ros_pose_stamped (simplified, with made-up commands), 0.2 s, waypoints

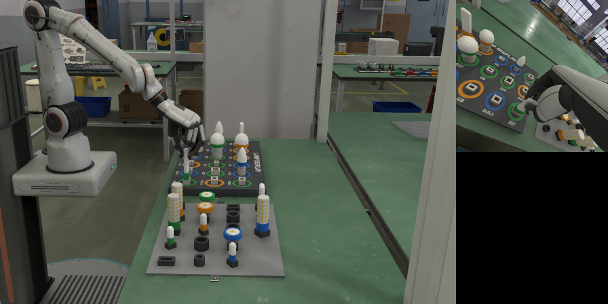R 495 -90 134, 2 2 -100, 100 -3 2, 9, tips 21 51 176, 33 81 178, 9 82 177, -14 61 79, -31 59 72. Base. Camera 678 -1632 662, -3 95 -32, 100 3 1
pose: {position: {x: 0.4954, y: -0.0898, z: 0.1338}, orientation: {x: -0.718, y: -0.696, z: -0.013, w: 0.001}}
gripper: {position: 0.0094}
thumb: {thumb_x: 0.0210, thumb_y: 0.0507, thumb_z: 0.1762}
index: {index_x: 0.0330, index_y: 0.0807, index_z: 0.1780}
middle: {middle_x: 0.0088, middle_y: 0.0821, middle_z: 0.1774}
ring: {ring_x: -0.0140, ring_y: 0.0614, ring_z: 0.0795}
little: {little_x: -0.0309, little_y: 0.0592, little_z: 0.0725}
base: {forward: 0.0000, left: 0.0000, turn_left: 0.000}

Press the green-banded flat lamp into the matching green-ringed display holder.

pose: {position: {x: 0.4959, y: -0.0906, z: 0.1327}, orientation: {x: -0.718, y: -0.696, z: -0.013, w: 0.000}}
gripper: {position: 0.0000}
thumb: {thumb_x: 0.0232, thumb_y: 0.0711, thumb_z: 0.1693}
index: {index_x: 0.0310, index_y: 0.0690, index_z: 0.1739}
middle: {middle_x: 0.0077, middle_y: 0.0721, middle_z: 0.1725}
ring: {ring_x: -0.0143, ring_y: 0.0611, ring_z: 0.0795}
little: {little_x: -0.0304, little_y: 0.0592, little_z: 0.0725}
base: {forward: 0.0000, left: 0.0001, turn_left: 0.000}
